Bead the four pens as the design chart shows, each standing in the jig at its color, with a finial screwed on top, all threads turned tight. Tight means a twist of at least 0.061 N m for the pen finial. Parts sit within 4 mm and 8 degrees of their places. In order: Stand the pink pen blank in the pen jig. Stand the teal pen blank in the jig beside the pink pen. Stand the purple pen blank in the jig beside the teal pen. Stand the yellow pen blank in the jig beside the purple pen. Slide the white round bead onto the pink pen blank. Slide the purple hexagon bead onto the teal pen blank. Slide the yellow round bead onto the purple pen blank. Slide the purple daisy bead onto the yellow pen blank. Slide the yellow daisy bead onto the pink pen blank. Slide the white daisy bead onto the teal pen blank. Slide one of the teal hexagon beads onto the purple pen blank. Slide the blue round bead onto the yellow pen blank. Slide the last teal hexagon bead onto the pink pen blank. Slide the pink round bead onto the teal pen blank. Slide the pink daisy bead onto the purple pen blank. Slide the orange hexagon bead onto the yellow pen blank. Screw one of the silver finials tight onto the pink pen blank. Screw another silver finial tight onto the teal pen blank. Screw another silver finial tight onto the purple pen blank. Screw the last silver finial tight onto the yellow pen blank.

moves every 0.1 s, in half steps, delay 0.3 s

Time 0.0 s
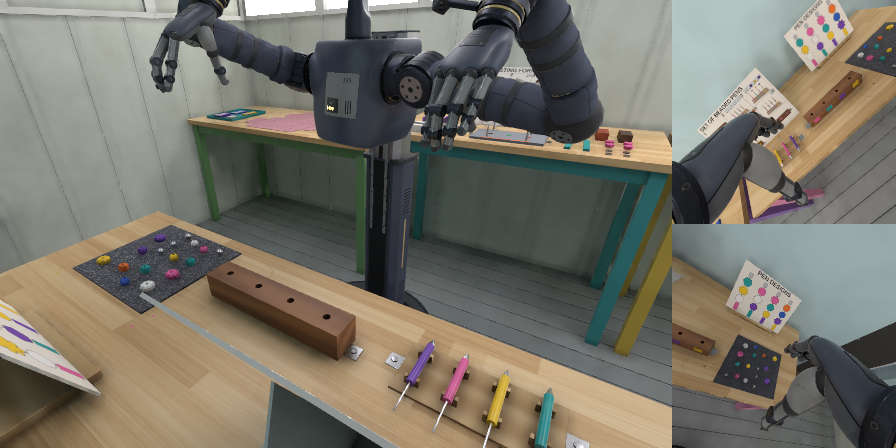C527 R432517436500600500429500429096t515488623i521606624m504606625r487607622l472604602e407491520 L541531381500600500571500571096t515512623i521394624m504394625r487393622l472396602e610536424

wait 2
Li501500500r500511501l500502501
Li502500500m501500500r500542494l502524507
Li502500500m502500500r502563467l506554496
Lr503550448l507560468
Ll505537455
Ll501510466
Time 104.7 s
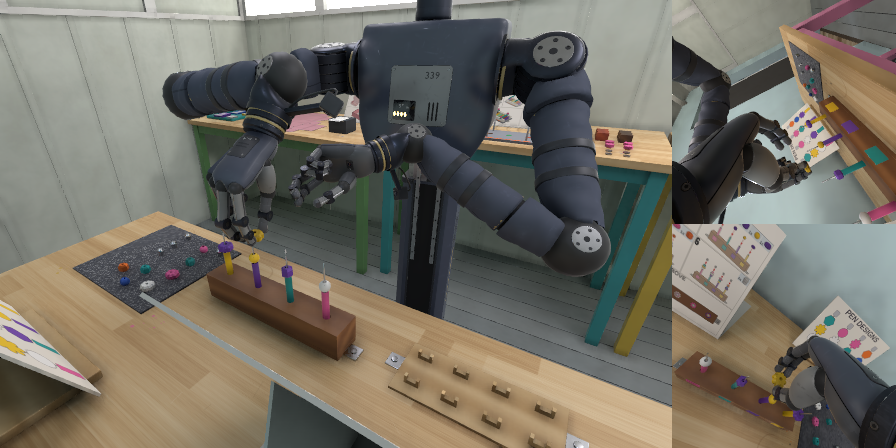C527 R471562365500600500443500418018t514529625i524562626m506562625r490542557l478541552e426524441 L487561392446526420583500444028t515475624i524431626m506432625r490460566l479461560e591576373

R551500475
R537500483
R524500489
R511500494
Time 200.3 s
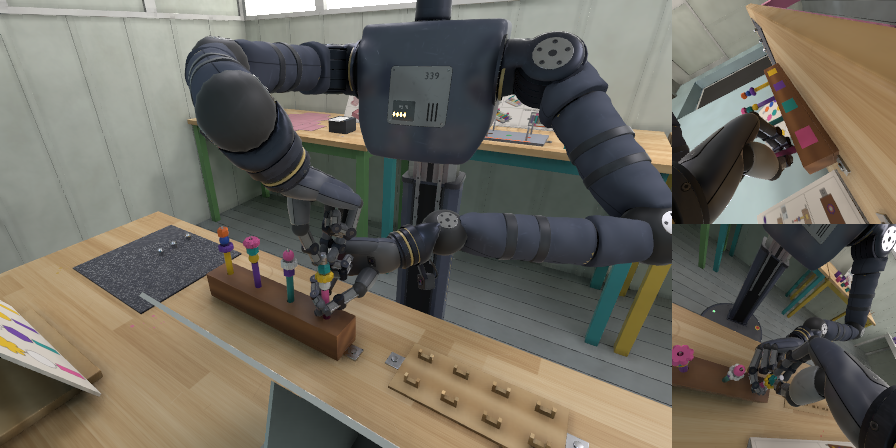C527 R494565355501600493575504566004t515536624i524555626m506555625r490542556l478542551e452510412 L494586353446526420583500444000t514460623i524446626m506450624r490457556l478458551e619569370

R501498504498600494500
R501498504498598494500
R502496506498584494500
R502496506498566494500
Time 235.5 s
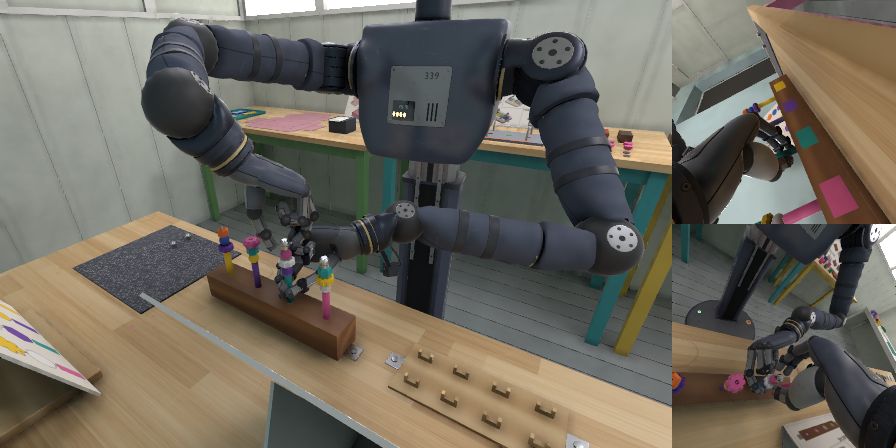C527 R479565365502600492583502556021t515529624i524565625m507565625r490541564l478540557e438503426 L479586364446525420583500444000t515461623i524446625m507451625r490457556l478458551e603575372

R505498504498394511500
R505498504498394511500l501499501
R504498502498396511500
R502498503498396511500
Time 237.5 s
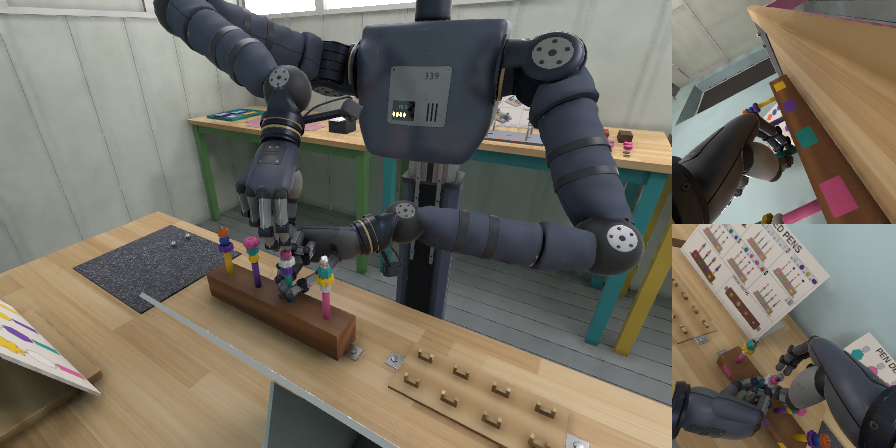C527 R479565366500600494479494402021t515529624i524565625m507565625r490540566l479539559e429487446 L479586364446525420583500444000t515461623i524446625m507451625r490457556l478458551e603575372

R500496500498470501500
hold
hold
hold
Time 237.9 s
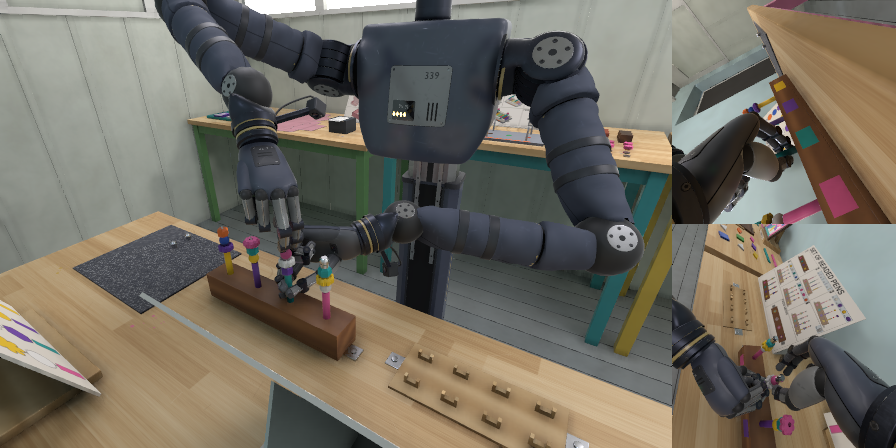C527 R479565366500600493539494408021t515529624i524565625m507565625r490540566l479539559e428483451 L479586364446525420583500444000t515461623i524446625m507451625r490457556l478458551e603575372

R503498500498504501500t500505500i500496500m500495500
R503500500498508501500e497508500
R504500502500506500500t500505500i500495500m500495500
Rt500505500i500495500m500495500 Lm498513492
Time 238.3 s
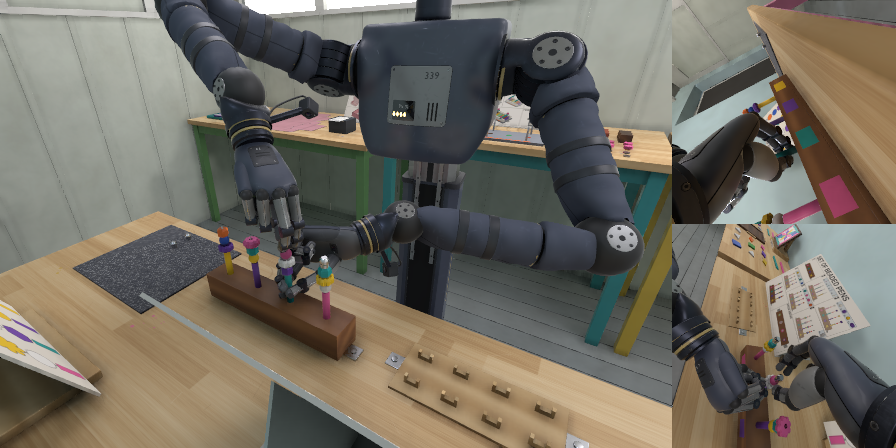C527 R479565366501600493543493410021t515529624i524565625m507565625r490540566l479539559e427484451 L479586364446525420583500444000t515461623i524446625m507451625r490457556l478458551e603575372

Rt500504500i500495500m500495500
Rt500499500i500495500m500494500
Rt500499500i500495500m500499500
R502498503500504500500t501506498i499499499m499498498
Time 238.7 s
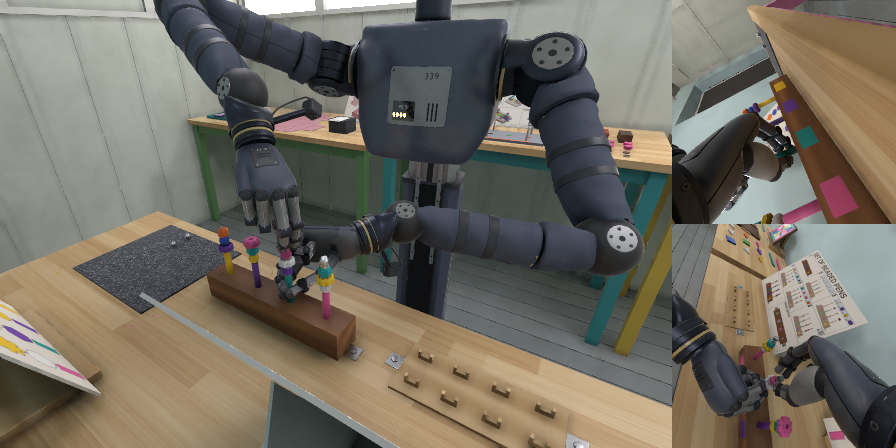C527 R479565366501600493539493408010t515535625i524559625m507559625r490540566l479539559e427485451 L479586364446525420583500444000t515461623i524446625m507451625r490457556l478458551e603575372

R504500505502524499500t501512496i499498498m499496497r500501498l500500498e494512499
R504500505500550497500t501514496i499497498m499494497r500500497
R504498505499574496500t501510497m500495498r500500497l501500497e490548483
R504496502499592496500t501510497i499495499m500494498r500500497e497554462
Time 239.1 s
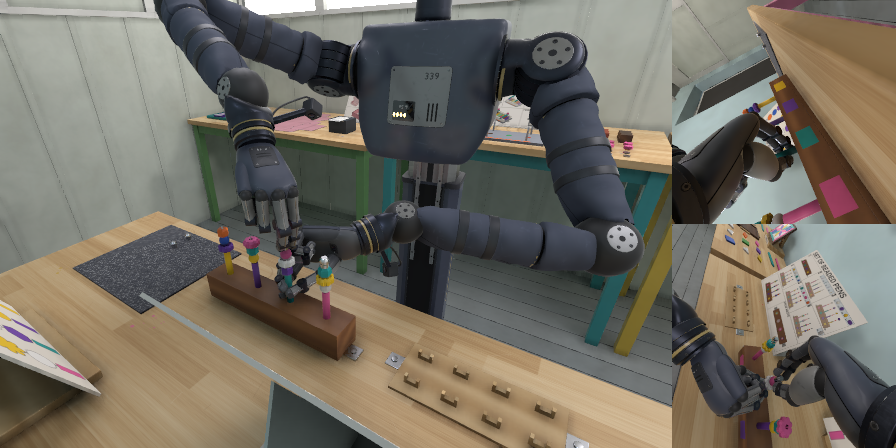C527 R479565366501600493539493408008t515534625i524555626m507557626r490540566l479539559e427485451 L479586364446525420583500444000t515461623i524446625m506451625r490457556l478458551e603575372

R504496502501602494500t502511497i498494498r500500497l501501498
R506496501501604494500t502512496m500493497r500500497l500500498
R506498501501604494500t501512496m500494497r500500497l500500498
R504498502501604494500l500500498e566488418
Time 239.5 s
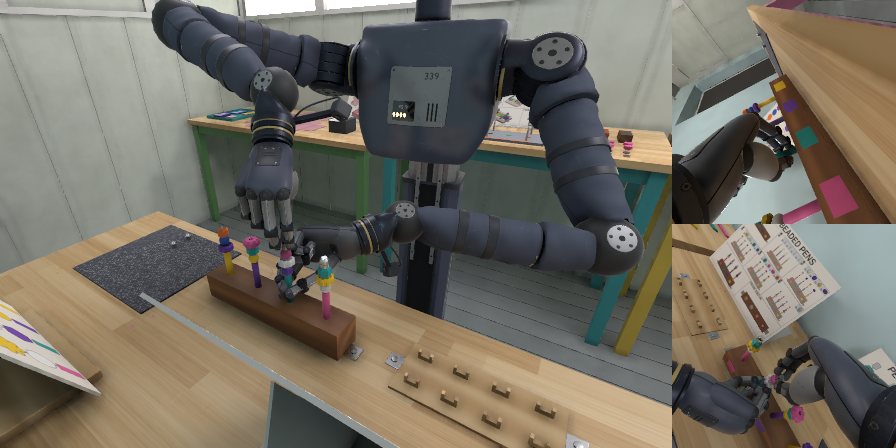C527 R479565366501600494486494401004t515537624i524557625m506556625r490540562l479539556e426493447 L479586364446525420583500444000t515461623i524446625m506451625r490457556l478458551e603575372

R504496502501606494500i499494498r500501497l500501498
R506496501504606495500e564504432
R504498502504604495500e565494444
R504498502502604493500r499501499l500501499e558496454
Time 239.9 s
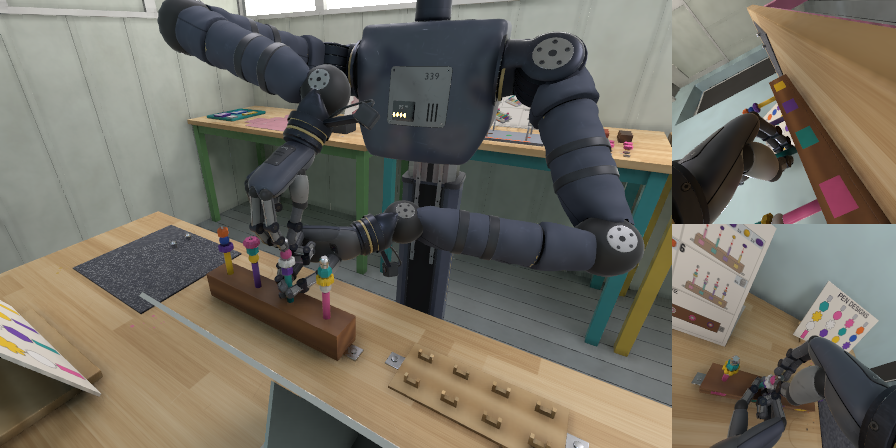C527 R479565366501600493420497441004t515537624i524556625m506556625r490540559l479540554e437493430 L479586364446525420583500444000t515461623i524446625m506451625r490457556l478458551e603575372

R504496502502606493500e550500463
R504496502502604493500e540504470
R504496502501604494500r500502499l500501499
R504496502500604493500
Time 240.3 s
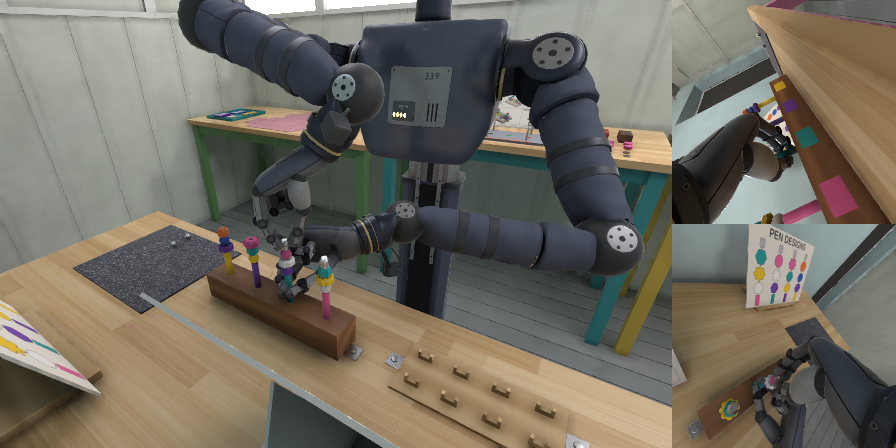C527 R480565365501600493401502517004t515537624i524556625m506556625r490541557l479541552e450493418 L479586364446525420583500444000t515461623i524446625m506451625r490457556l478458551e603575372

R501498502501604492500
R501498502501604492500e492522499
R502496503500602493500
R502496503500602493500
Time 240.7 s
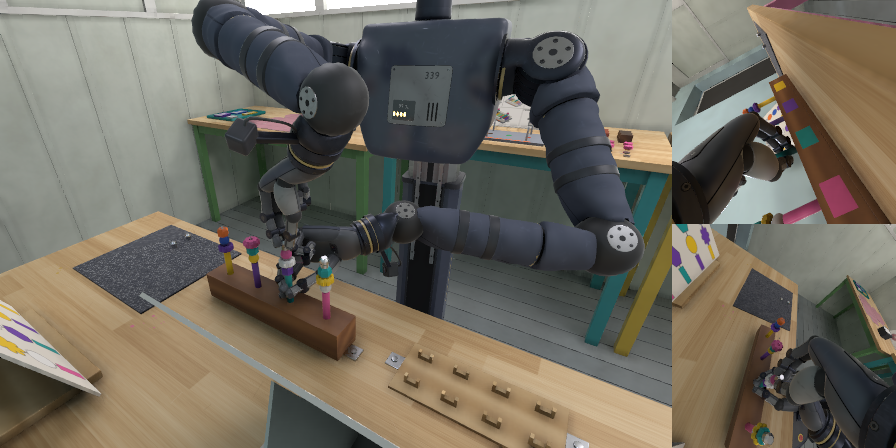C527 R480565365501600494444506583004t515537624i524556625m506556625r490543556l478542551e456497413 L479586363446525420583500444000t515461623i524446625m506451625r490457556l478458551e603575372

R501498504500604493500t501510497m500495498
R501498504500604493500t501508497i499495498m500496498
R501496504500604493500
R501496504500604493500
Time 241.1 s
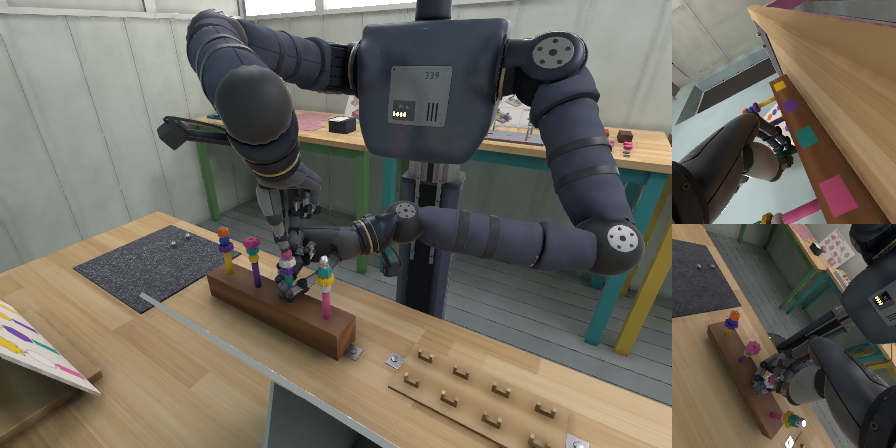C527 R480565365502600493511506599004t515537624i524556625m506556625r490543556l478542551e451501414 L479586363446525420583500444000t515461623i524446625m506451625r490457556l478458551e603575372

R501496504500602493500t501510497m499495498
R501496504500602493500t501511497i498495498
R501496504500604493500t502512496i498494498m499494497
R501496504500604493500m500494497
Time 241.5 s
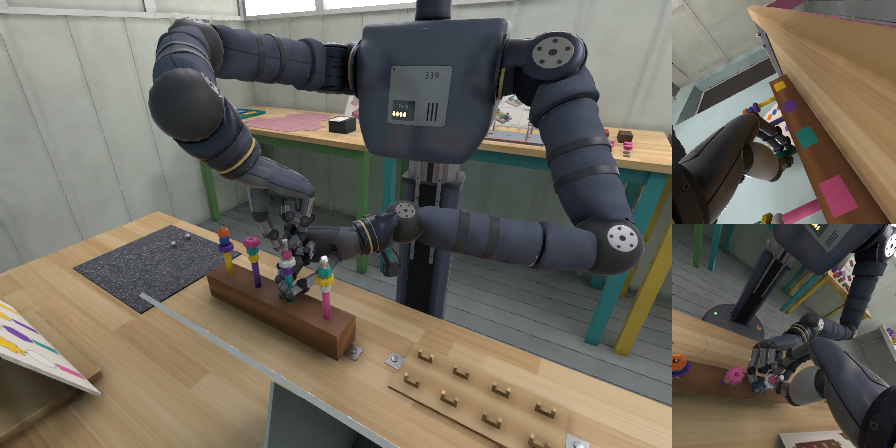C527 R479565365501600493580504560004t515537624i524556625m507556625r490543556l478542551e438502426 L479586363446525420583500444000t515461623i524446625m506451625r490457556l478458551e603575372

R502496503500600493500
R504496502500596493500
R505496504498586494500e528400524
R507496502498572494500
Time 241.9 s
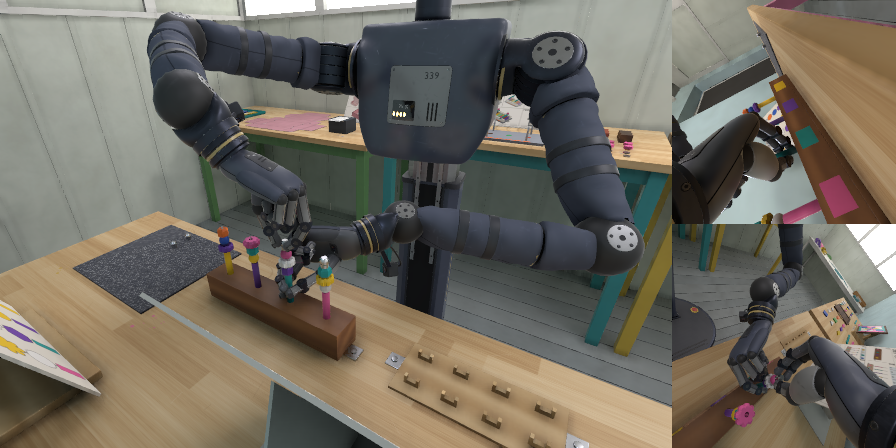C527 R479565365500600493597498475004t515537624i524557625m506556625r490543556l478542551e427498442 L479586363446525420583500444000t515461623i524446625m506451625r490457556l478458551e603575372

R504496502499546496500
hold
Rt501511497m500495498
R501496502498500501500t501509497i498495498m500496498
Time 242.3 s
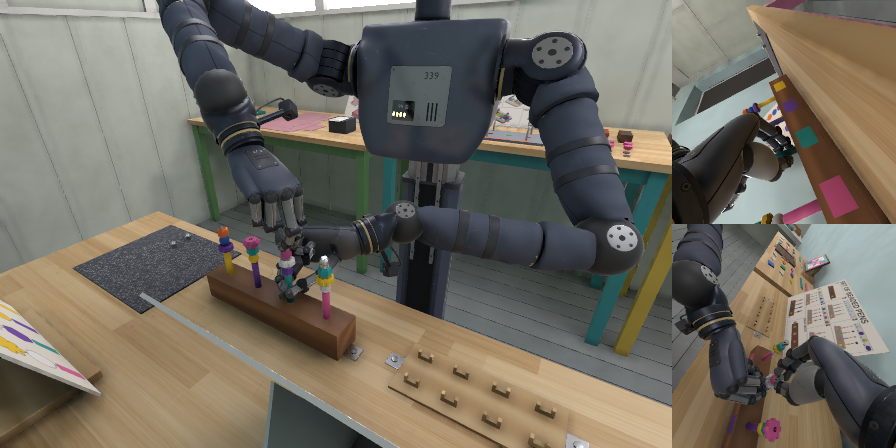C527 R479565366500600493567495426004t515537624i524556625m506556625r490543556l478542551e432478448 L479586364446525420583500444000t515461623i524446625m506451625r490457556l478458551e603575372

Rt501508497
R504496502i499495498
Rt501508498m500497499
R502496503500496500500t500504499i500498499m500499499
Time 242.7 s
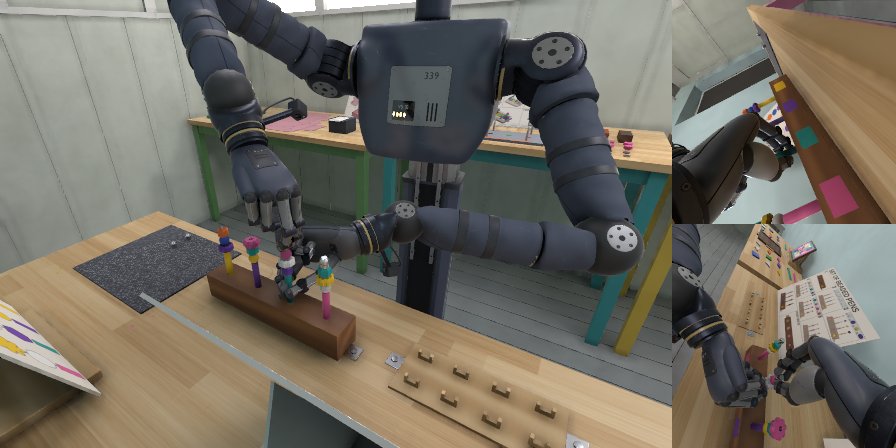C527 R479565366501600493556493417004t515537624i524556625m506556625r490543556l478542551e435474447 L479586364446525420583500444000t515461623i524446625m506451625r490457556l478458551e603575372

R502496503501490502500t500500501i500501500m500501500
R504496502500474503500t500498500i499502500m500502500
R504496502498454504500t500497500i499503500m500503500
R500498503499434506500t500497499i500504500m500504500e459596495
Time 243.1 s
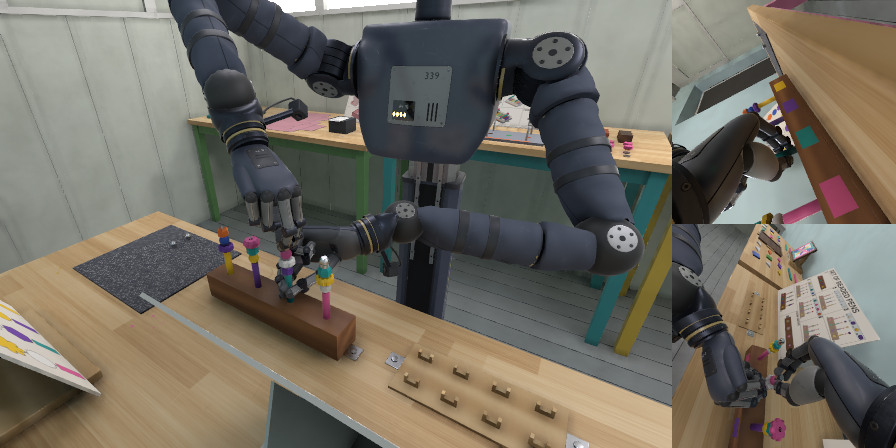C527 R479565366501600493556493418005t515536624i524556625m506556625r490543556l478542551e435474448 L479586363446525420583500444000t515461623i524446625m506451625r490457556l478458551e603575372

R498500501499414506500t500494499i500506500m500507500r500499502l500499501
R503500500499402506500t500496500r500498506l501497503
R504498502500396507500r500499504l501498506
R506498501500394507500r500497504l500499504
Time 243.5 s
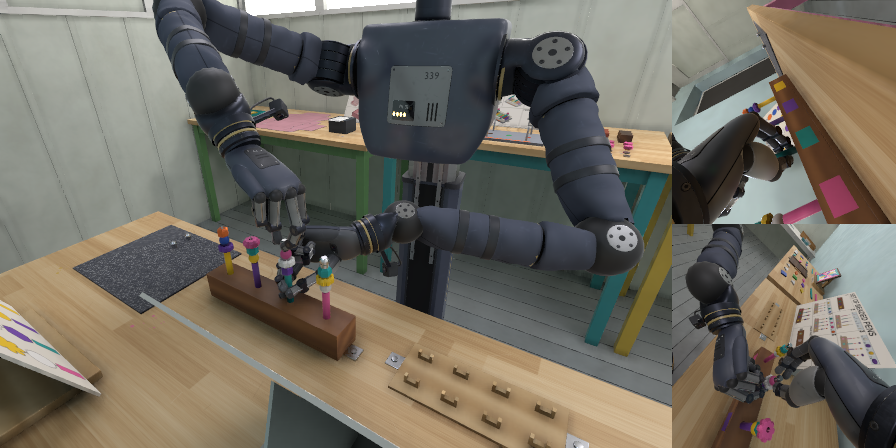C527 R479565366500600493581496441012t515533624i523560625m506559625r490543556l478542551e426490448 L479586364446525420583500444000t515461623i524446625m506451625r490457556l478458551e603575372

R506498501500396507500i500501500r500498504l500500502
R506500501499396508500l500500502e563506421
R506500501499396508500
R504498502500396510500r500500502
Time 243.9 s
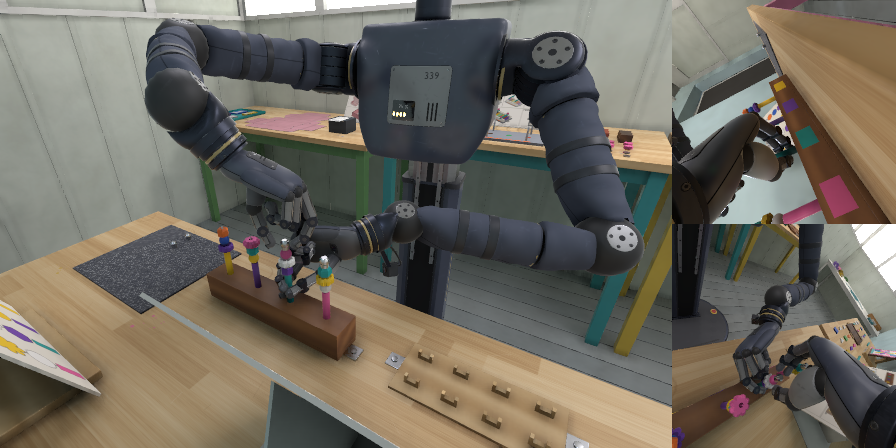C527 R479565365501600492599500515021t515529624i523564625m506565625r490541561l478540556e430503435 L479586363446525420583500444000t515461623i524446625m506451625r490457556l478458551e603575372

R504498502498396511500l500500502
R505498504498394511500r500501501
R505498504498394511500r500501501l501500501
R504498502498396511500e540470480
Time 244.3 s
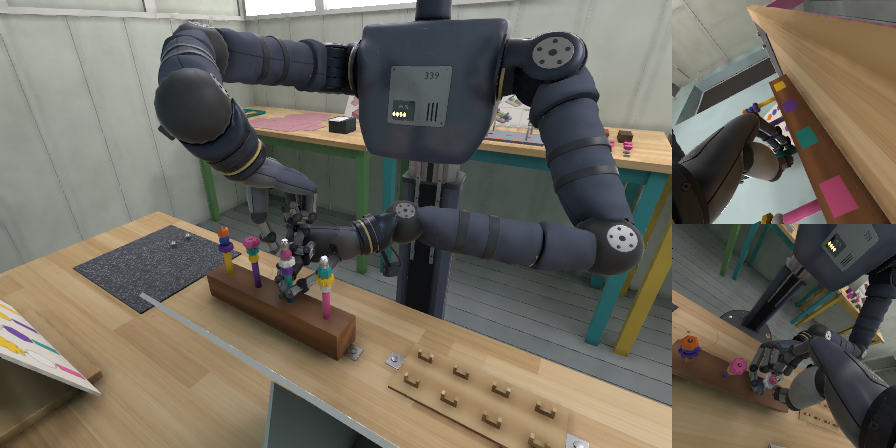C527 R479565365503600493566503575021t515529624i523565625m506565625r490539564l478540558e444504419 L479586363446525420583500444000t515461623i524446625m506451625r490457556l478458551e603575372

R504496502498396511500e536448491
R504496505498396511500
R504498505497396510500
R501498504499396508500e495462516
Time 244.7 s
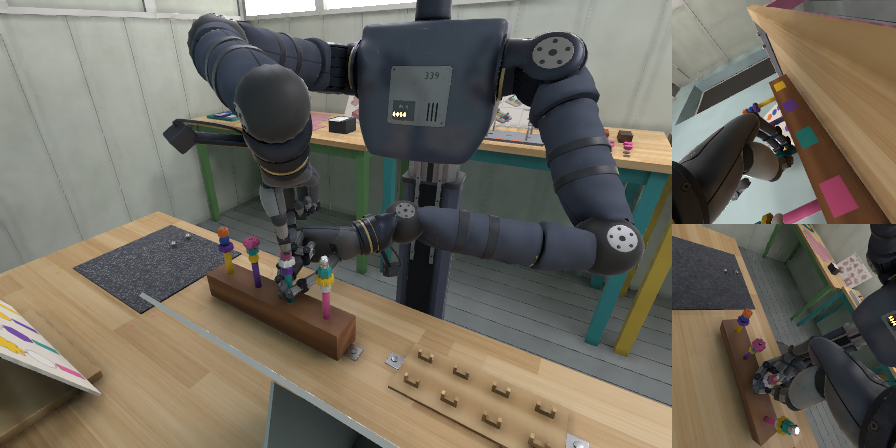C527 R480565365503600493492507599021t515529624i523565625m506565625r490540566l479540559e454501413 L479586363446525420583500444000t515461623i524446625m506451625r490457556l478458551e603575372

R501496504499396508500
R504496505499396508500
R504498505499398508500e460484537
R501498504499398508500
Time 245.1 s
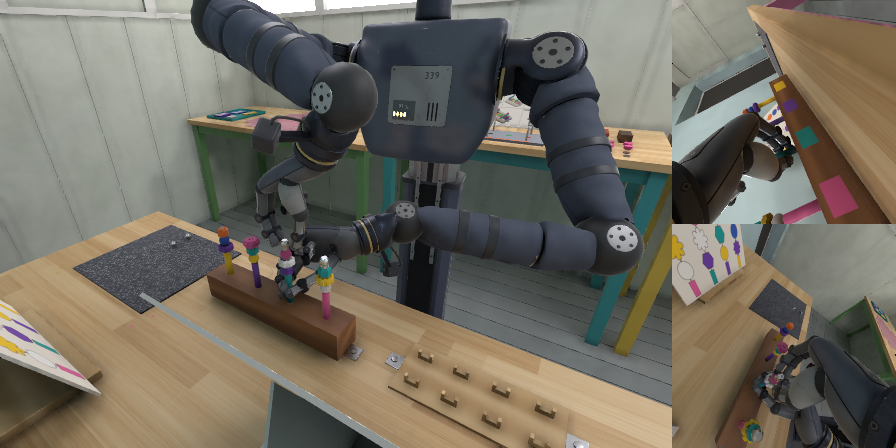C527 R480565365501600494416505555021t515529624i523565625m506565625r490540566l479540559e456491414 L479586363446525420583500444000t515461623i524446625m506451625r490457556l478458551e603575372

R501498504499398506500
R501496504499398506500
R501498504498396507500
R501498504498396507500e440500577
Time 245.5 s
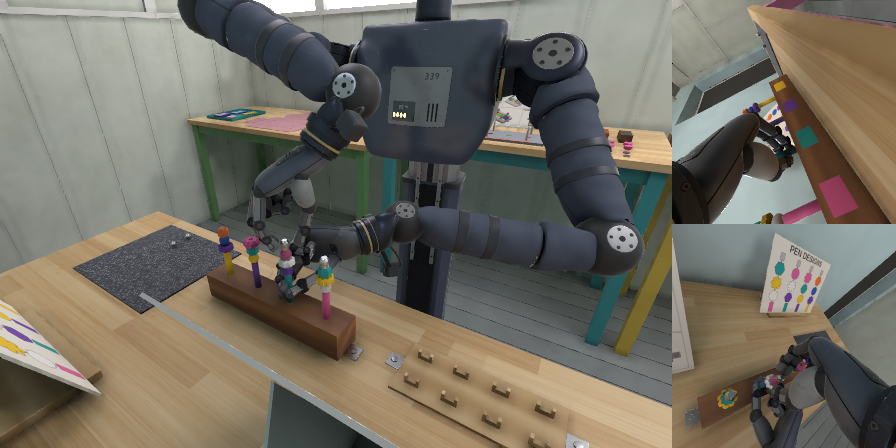C527 R480565365500600494402499478021t515529624i523565625m506565625r490540566l479540559e448487422 L479586363446525420583500444000t515461623i524446625m506451625r490457556l478458551e603575372

R501498504499398506500
R500496503499402506500
R500498503499410506500e467500559
R498498501498420504500
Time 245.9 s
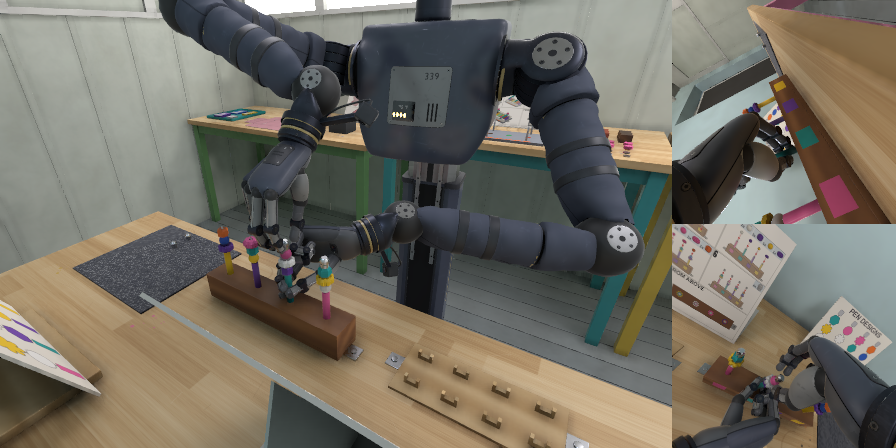C527 R480565366500600494448495415021t515529624i523565625m506565625r490540566l479540559e435486437 L479586363446525420583500444000t515461623i524446625m506451625r490457556l478458551e603575372

R500498500498434504500e489496526
R500498500500444503500
R500496500498464501500
R500496500497486500500
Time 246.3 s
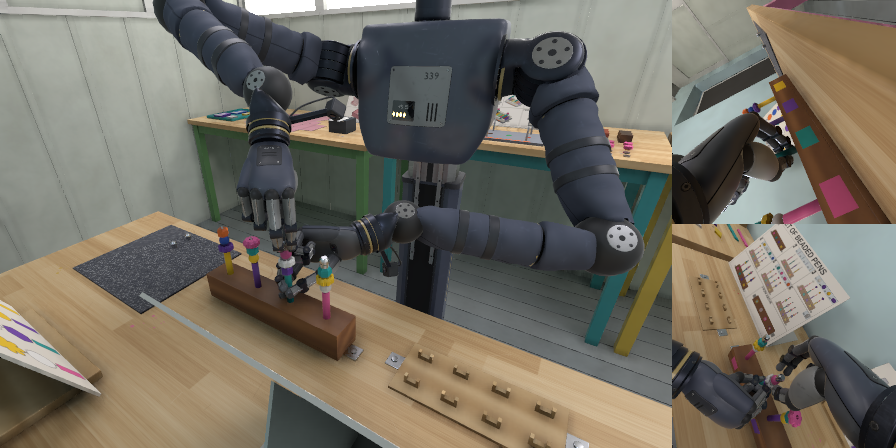C527 R479565366500600494516494402021t515529624i523565625m506565625r490540566l479540559e427486450 L479586363446525420583500444000t515461623i524446625m506451625r490457556l478458551e603575372

R501498502 Lt506468483i494524487
hold
Rt500502500m500498500
R502498503500504500500t500505500i500496500m500495500
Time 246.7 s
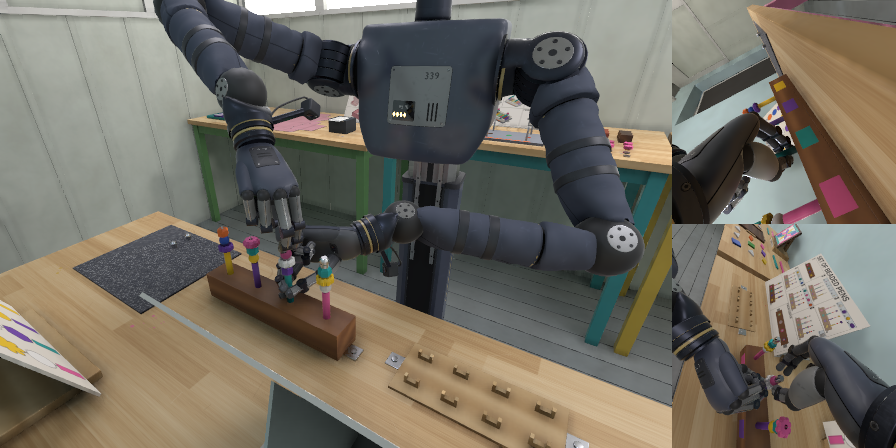C527 R479565366500600493543493410021t515529624i523565625m506565625r490540566l479540559e427485451 L479586363446525420583500444000t515461623i524446625m506451625r490457556l478458551e603575372

R502498503502508499500t500505500m500495500e497508500
Rt500505500i500496500m500495500e496510501
Rt500505500i500496500m500495500
Rt500505500i500496500m500495500
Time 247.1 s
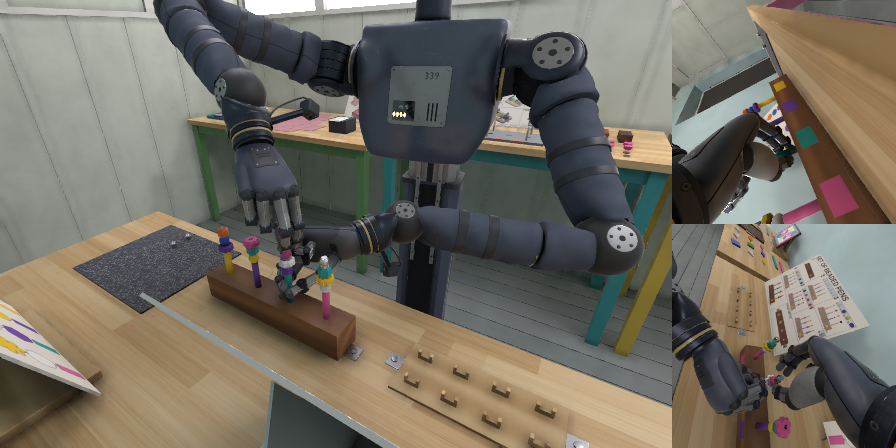C527 R479565366501600493543493410020t515530624i523565625m506564625r490540566l479540559e427485451 L479586363446525420583500444000t515461623i524446625m506451625r490457556l478458551e603575372

Rt500500499i500496500m500494500
Rt500499499i500495500m500500499
Rt501505499i500499500m500498499
R504500505500518500500t501511498i499498499m499496498r500500498l500500499e497508500
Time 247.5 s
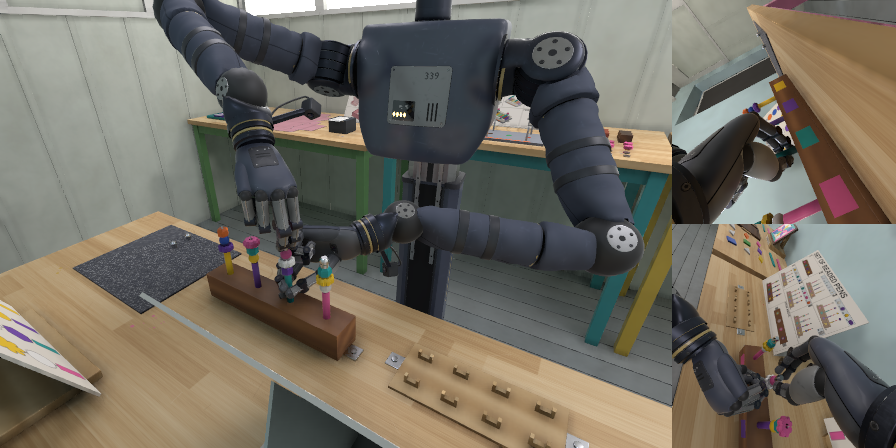C527 R479565366501600493540494408008t515536625i523559625m506557626r490540566l479540559e426487451 L479586363446525420583500444000t515461623i524446625m506451625r490457556l478458551e603575372

R504500505502542499500t501514496i499498498m499494497r500500497l500500497
R504500505502566496500t501512496i499496498r500500497e492536486
R504498502501588494500i499495498m500493497r500500497l501500498e495558466
R504496502498600494500t502512496i499493498m500492497r500500497l501501498
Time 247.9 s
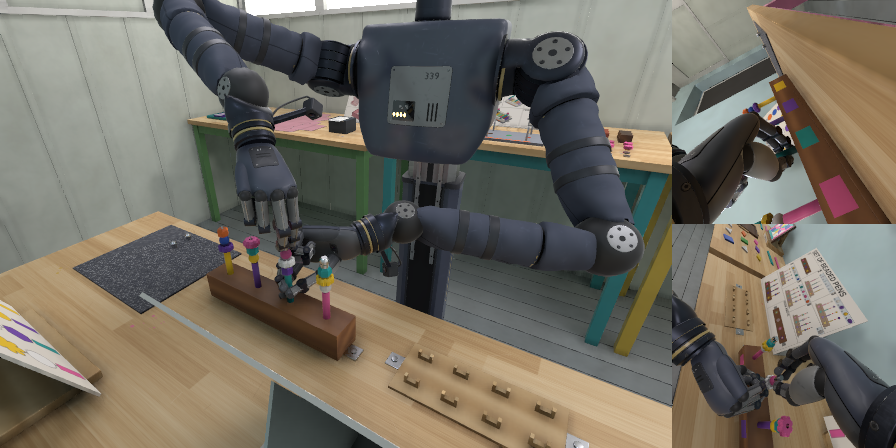C527 R479565366501600493538494408007t515535624i524557626m507557626r490540566l479540559e426487451 L479586363446525420583500444000t515461623i524446625m506451625r490457556l478458551e603575372

R506496501499604496500m500493497r500500497l501501498
R506498501501604494500t501512496r500500497l500500498
R506498501501604494500r500500497l500500498e562492416
R504498502501606494500e569486422
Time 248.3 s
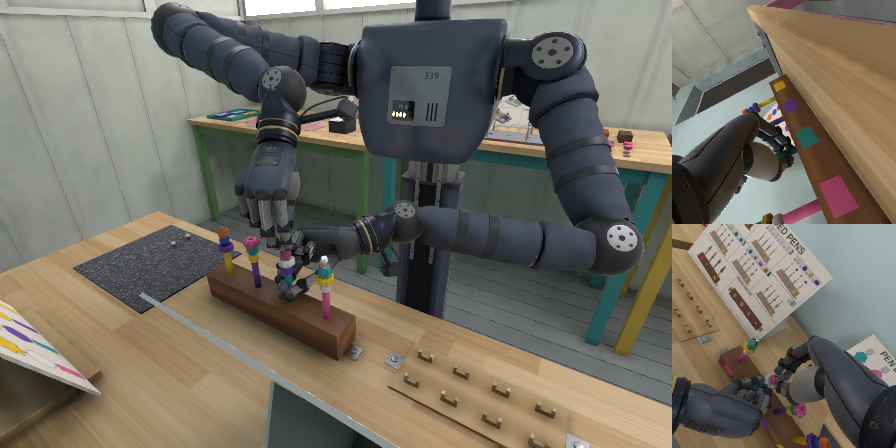C527 R479565366501600494473494404004t515538624i524558625m506556625r490540562l479540556e426495444 L479586363446525420583500444000t515461623i524446625m506451625r490457556l478458551e603575372

R503496500502606493500r500501498l500501498
R503498500504606495500e566492441
R504498502504604495500
R504496502502604493500r499501499l500501499e553496461
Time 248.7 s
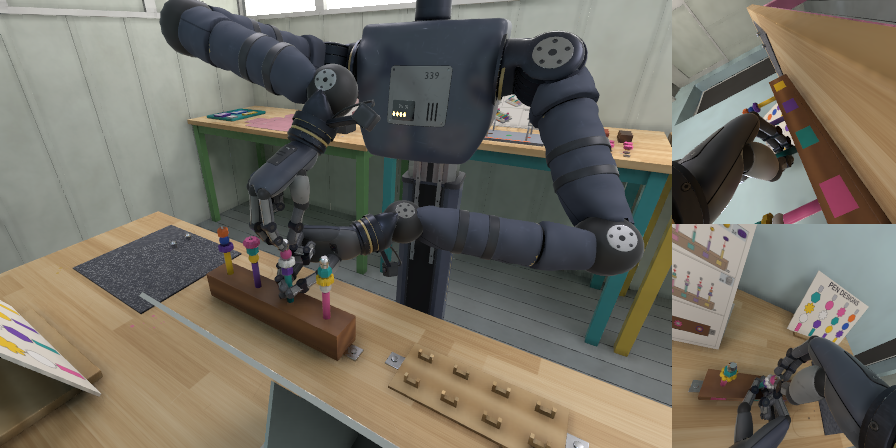C527 R480565366502600493412498452004t515538624i524557625m506556625r490540558l479541553e439494427 L479586363446525420583500444000t515461623i524446625m506451625r490457556l478458551e603575372

R501498502501606492500e545496469
R503496500501606494500
R501496502502604493500r500502499e518520481
R501498502501602492500
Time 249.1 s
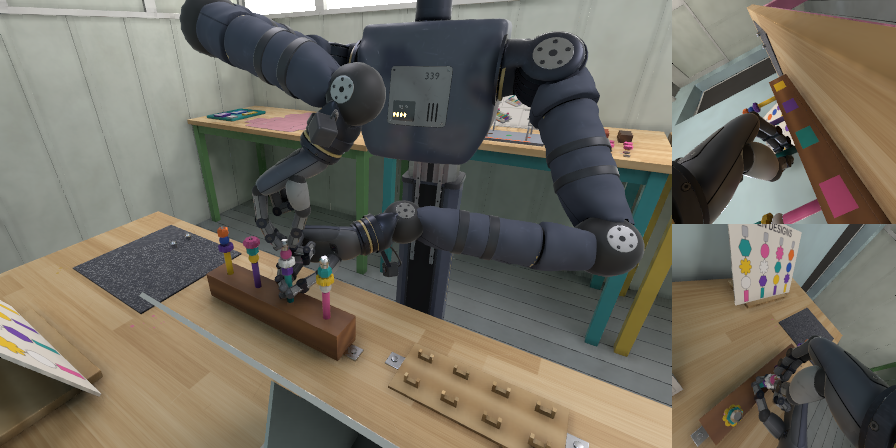C527 R480565366501600493402503520004t515538624i524557625m506556625r491541557l479541552e452493417 L479586363446525420583500444000t515461623i524446625m506451625r490457556l478458551e603575372

R502498503500602493500
R502498503500604493500
R502498503500604493500e470514517
R501498504500604493500
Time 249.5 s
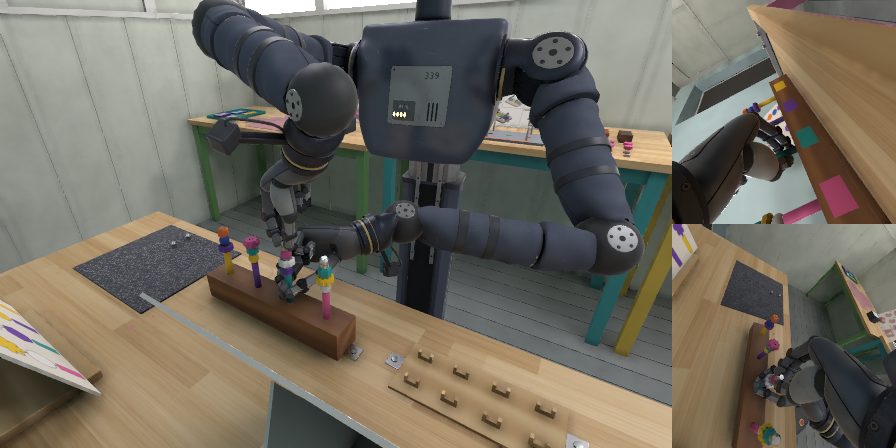C527 R480565365501600493456507590004t515538624i524557625m506556625r490543556l478542551e456497412 L479586363446525420583500444000t515461623i524446625m506451625r490457556l478458551e603575372

R501496504500602493500
R501498504501602492500
R501498504501604492500
R501496504500604493500e435488571
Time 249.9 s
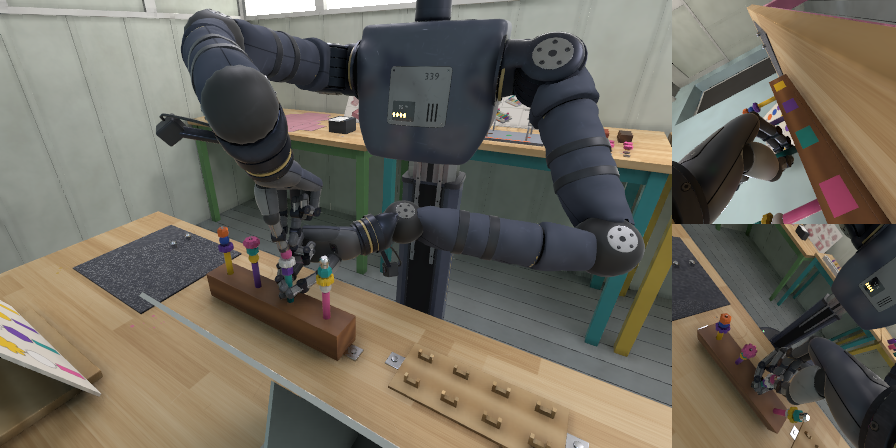C527 R479565365501600493535507594004t515537624i524557625m506555625r490543556l478542551e450501416 L479586363446525420583500444000t515461623i524446625m506451625r490457556l478458551e603575372

R502496506500604493500
R502498506500604493500
R501496504500604493500
R504496505498604494500
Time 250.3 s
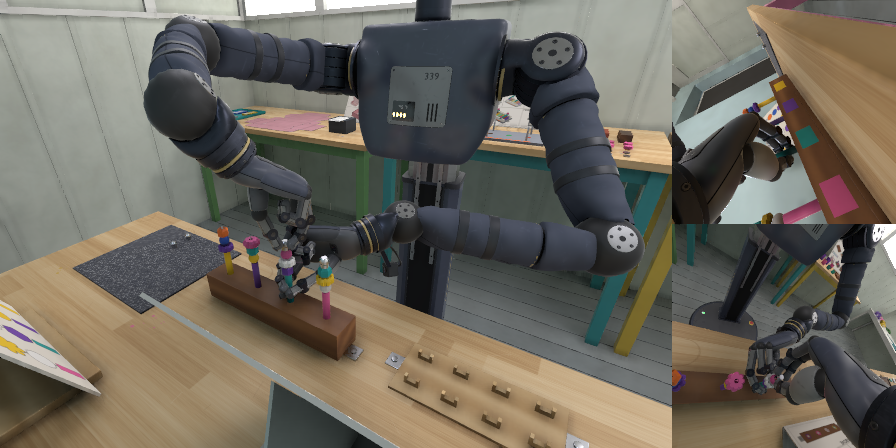C527 R479565365501600493587503549004t515538624i524557625m506555625r490543556l478542551e436501428 L479586363446525420583500444000t515461623i524446625m506451625r490457556l478458551e603575372

R504498505498604494500e499424553
R505498504498592494500
R505496504499574496500
R504496502499548496500
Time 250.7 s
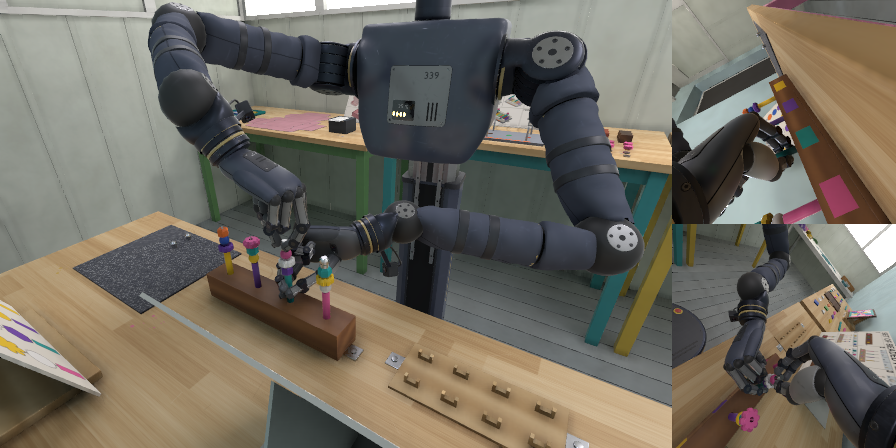C527 R479565365500600494592498462004t515538624i524557625m506555625r490543556l478542551e427494444 L479586363446525420583500444000t515461623i524446625m506451625r490457556l478458551e603575372

R502496503499520498500
hold
Rt501508498i498495498m500496499
hold
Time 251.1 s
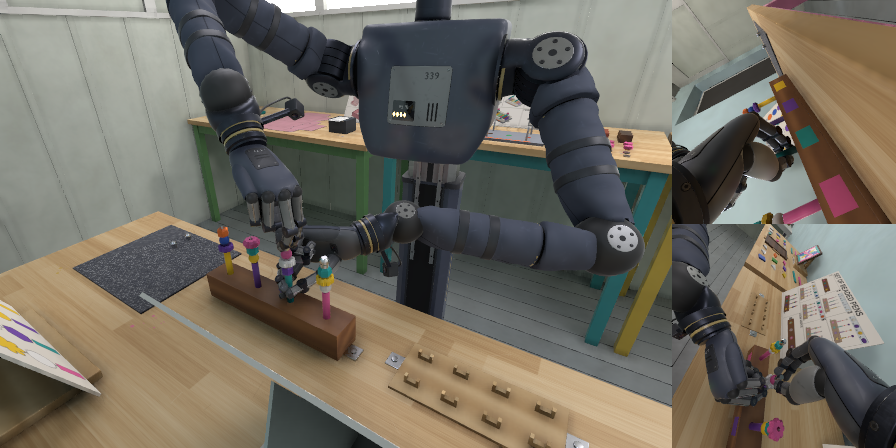C527 R479565366501600493558494418004t515538624i524557625m506556625r490543556l478542551e435473447 L479586363446525420583500444000t515461623i524446625m506451625r490457556l478458551e603575372

Rm500496498
Rt502509497i499495498
R504496502
hold
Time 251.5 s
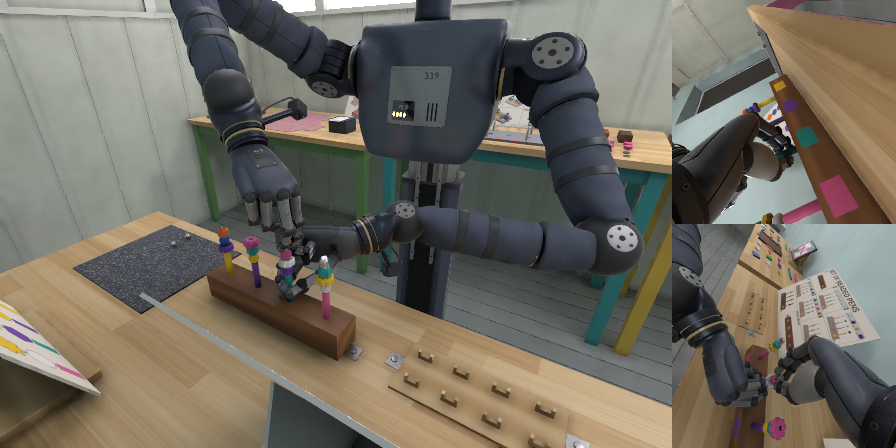C527 R479565366501600493556494417005t514537625i523557625m506556626r490543556l478542551e436472447 L479586363446525420583500444000t515461623i524446625m506451625r490457556l478458551e603575372

hold
hold
R502494503500494500500t501504499i500498499m500498499
R504494502498486501500t500499500i500501500m500501500
R504496502500470503500t500498500i500502500m500502500 Lt504468484
